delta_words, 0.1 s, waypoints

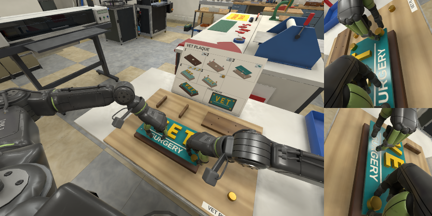R 115 457 216, 0 100 1, -60 -1 80, 14, tips 14 26 124, 15 65 125, 6 44 69, -10 42 62, -21 41 56. L -21 459 304, 1 100 1, -97 1 22, 18, tips 15 -24 124, 15 -70 125, 6 -43 74, -10 -40 66, -21 -39 59. Base. Camera 530, 0 70 72, 100 0 0

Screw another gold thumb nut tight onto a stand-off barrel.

R right 0 close 3t487503500i513497500m500500500r500500500l500500500 L left 3 down 14 near 1 tipleft 1 close 15t501496499i501503499m500500500r500500500l500500500 B500500501
